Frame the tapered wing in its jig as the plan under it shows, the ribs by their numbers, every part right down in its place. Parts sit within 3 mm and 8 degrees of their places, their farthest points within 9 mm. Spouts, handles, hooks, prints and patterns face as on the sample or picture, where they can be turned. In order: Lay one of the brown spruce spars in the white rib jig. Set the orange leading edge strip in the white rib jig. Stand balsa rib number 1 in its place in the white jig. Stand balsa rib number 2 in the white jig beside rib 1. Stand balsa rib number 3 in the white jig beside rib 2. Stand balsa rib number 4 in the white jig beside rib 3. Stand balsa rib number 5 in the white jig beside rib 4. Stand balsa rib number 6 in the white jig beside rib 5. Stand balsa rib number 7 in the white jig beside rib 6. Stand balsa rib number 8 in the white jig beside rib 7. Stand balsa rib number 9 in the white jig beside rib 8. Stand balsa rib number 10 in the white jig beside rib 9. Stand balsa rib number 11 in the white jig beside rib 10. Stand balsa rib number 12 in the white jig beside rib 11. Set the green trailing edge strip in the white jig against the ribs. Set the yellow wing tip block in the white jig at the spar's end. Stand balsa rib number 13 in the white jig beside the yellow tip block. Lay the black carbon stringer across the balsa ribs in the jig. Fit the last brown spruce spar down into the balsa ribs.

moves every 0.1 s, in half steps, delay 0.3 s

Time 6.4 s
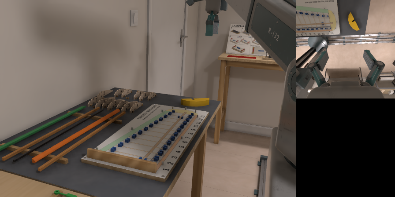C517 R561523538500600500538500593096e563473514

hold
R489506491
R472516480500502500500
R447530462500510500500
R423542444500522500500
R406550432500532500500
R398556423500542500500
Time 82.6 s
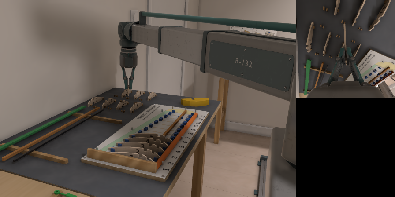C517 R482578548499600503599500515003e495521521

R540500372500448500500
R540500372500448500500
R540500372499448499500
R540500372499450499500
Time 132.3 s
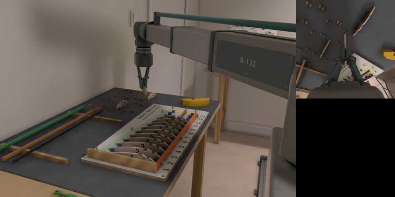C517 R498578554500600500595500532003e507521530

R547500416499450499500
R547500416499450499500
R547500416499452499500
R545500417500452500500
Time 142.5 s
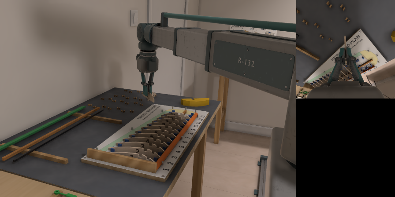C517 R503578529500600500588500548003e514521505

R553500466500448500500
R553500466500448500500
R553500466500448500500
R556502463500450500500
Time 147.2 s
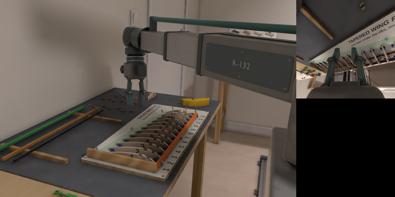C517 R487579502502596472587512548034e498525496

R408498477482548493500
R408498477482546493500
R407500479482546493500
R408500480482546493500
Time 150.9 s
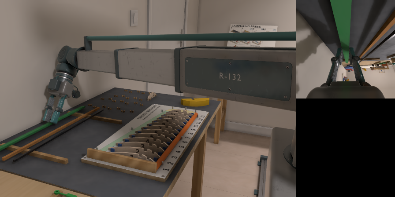C517 R419591486479583448593500462018e448541497

R562420498
R600434497499502501500
R627456497499504501500
R641478497499506501500
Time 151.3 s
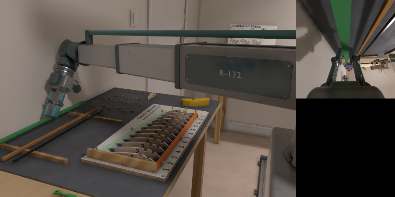C517 R423582486479583449593500462018e451533497

R647492494500508500500
R650498494500510500500
R650500494500510497500
R651500495499510499500
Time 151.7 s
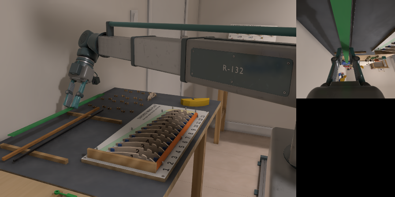C517 R444576486477583449591501459018e472529495

R649500495499510499500
R650500494500510500500
R650502494501508499500
R649508495501506499500
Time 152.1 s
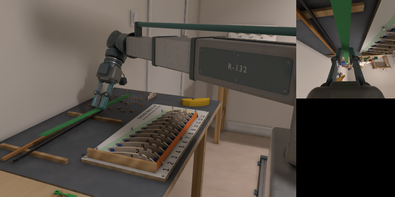C517 R467576485474583450589500454018e495529492

R637518495
R599530496499504499500
R555538497
R521532499
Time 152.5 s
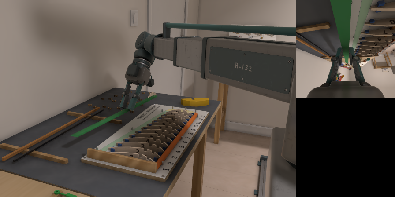C517 R491577484472583452587501450018e517529489

hold
R501508501
hold
hold
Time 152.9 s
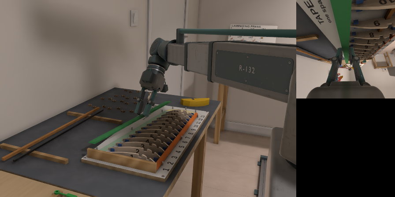C517 R498582484472583451586500450018e523534488

hold
R500512500
R499524499501500501500
R499532499
R499532499
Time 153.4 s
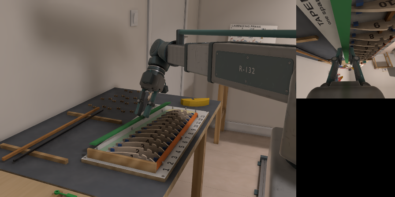C517 R498583484472583451586500450018e523534489

R497530497
R496526499
R497522500
R497516500501500499510
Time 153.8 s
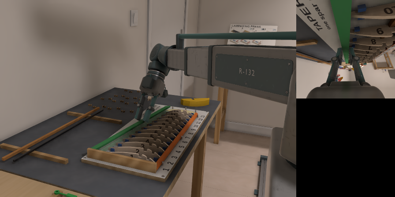C517 R497588484471583452586500450018e523538488

R500510500501500499508
hold
hold
hold
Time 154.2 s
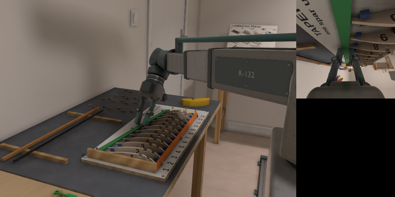C517 R497591484472583452586500449024e523541488

hold
R500480500
R503458503500500500533
R517436520501504499500
R533432543503510494500
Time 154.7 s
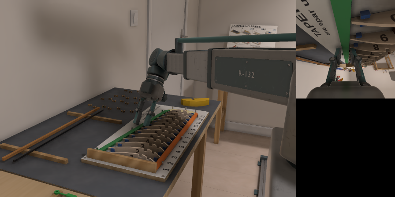C517 R497591484472583452586500449027e523540488

R554448570506520489500
R568468590512528483500
R576486599515536478500
R579496605516540476500
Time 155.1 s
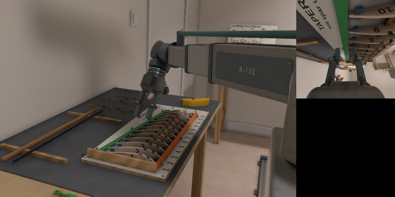C517 R500582487472584454585499447043e526531491

R580500603516540476500
R582502605517540475500
R582500605519540476500
R582500605517540475500
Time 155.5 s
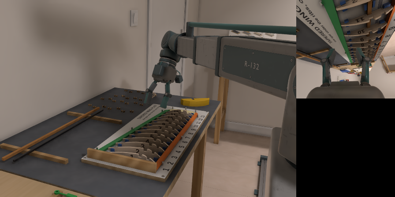C517 R512579503474590465573495432059e535527500

R582500605517542475500
R582502605517542475500
R582502605517542475500
R582502605517540475500
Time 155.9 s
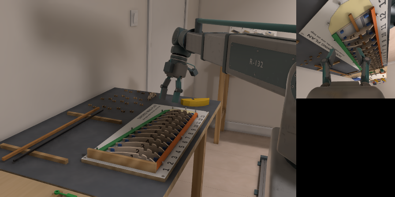C517 R524579519480596479555493417060e542524508

R582502605517540475500
R582504605519538476500
R580512603514530480500
R576524596510522487500
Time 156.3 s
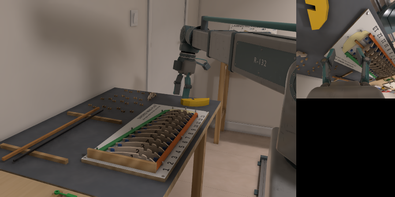C517 R537579536490599491534495406060e548523518

R555538569506512492500
R532544539
R511534514
hold
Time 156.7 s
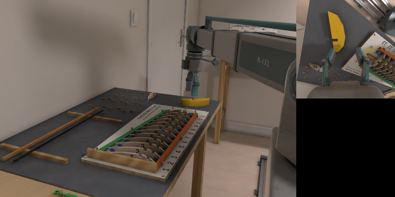C517 R550582552499600499518499402059e555525529

hold
hold
hold
R500512500
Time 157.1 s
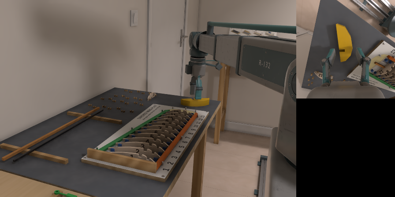C517 R552587555500600500517500401060e555529530

R500522500
R500528500
R500526500
hold
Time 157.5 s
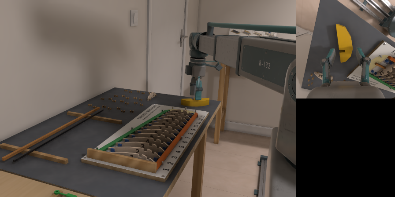C517 R552588555500600500517500401059e555530530

hold
hold
R500502500500500500460
R500500500500500500460
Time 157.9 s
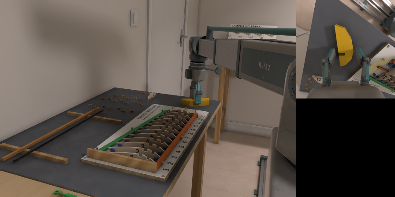C517 R552591555500600500517500401060e555533530

R500500500500500500460
R500500500500500500460
R500500500500500500460
R500500500500500500490
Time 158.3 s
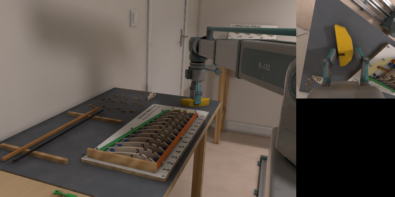C517 R552591555500600500517500401046e555533530

R500496500500500500490
R500478500500500500490
R500456500
R500442497500490500500
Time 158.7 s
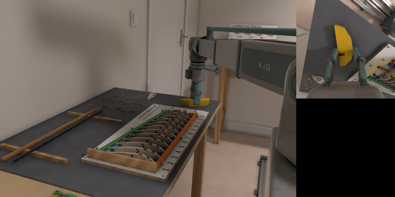C517 R552591555500600500517500401042e555533530

R497440494499480501500
R496454490499468501500
R493466487500458500500
R493478484500452500500
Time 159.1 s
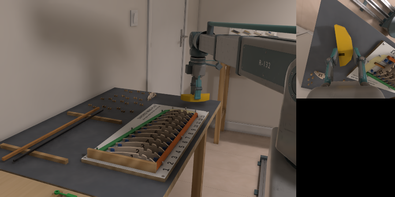C517 R552584555500600500521500402042e555527530

R493486484500448500500
R493490484500448500500
R492492483500448500500
R492492483500448500500
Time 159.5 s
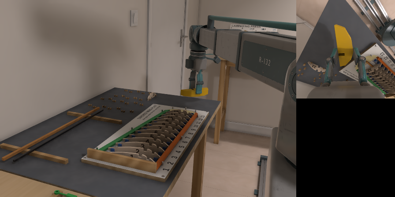C517 R551579552500600500544500410042e555523528

R490492481500448500500
R490494481500448500500
R490494481500448500500
R490496481500448500500
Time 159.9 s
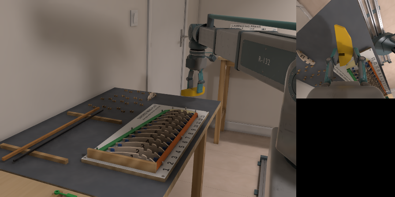C517 R550578550500600500567500426042e554522525

R492496483500448500500
R490498481500448500500
R490498481500448500500
R490498481500448500500
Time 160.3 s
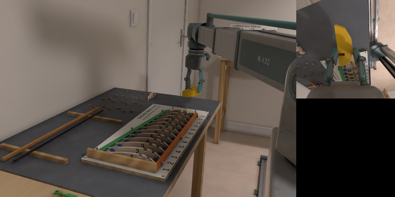C517 R548577547500600500585500448042e552521522

R492498483500448500500
R492498483500448500500
R492498480499450499500
R492498480499450499500
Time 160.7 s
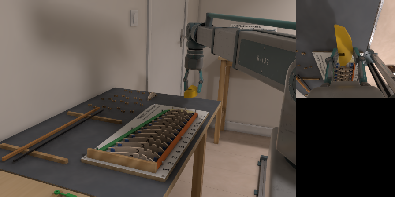C517 R547577544500600500597500474042e551521519

R492500480500448500500
R490500481500448500500
R490500481500448500500
R490500481500448500500
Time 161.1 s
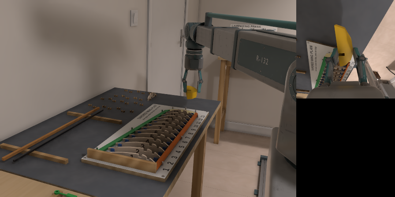C517 R546577541500600500600500502042e550520516

R490500481500448500500
R490500481500448500500
R490500481500448500500
R490500481500448500500
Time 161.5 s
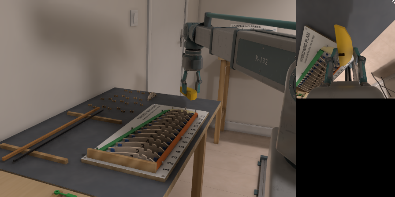C517 R544577538500600500595500530042e549520513

R492500480500448500500
R492502480500448500500
R492502480500448500500
R490502481500448500500
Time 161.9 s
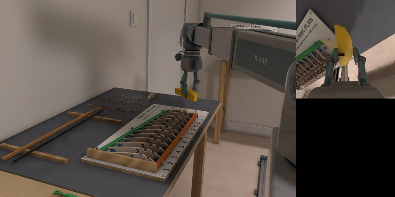C517 R543577535500600500583500556042e547520510

R490502481500448500500
R490502481500448500500
R489502477500450500500
R484506466500456500500
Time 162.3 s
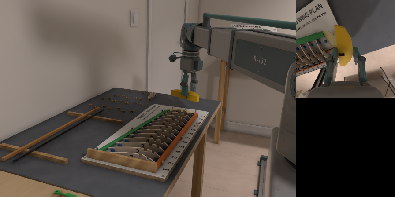C517 R541577532500600500563500577042e546521507

R478514454499464499500
R482526462
R489536477500488500500
R494530491
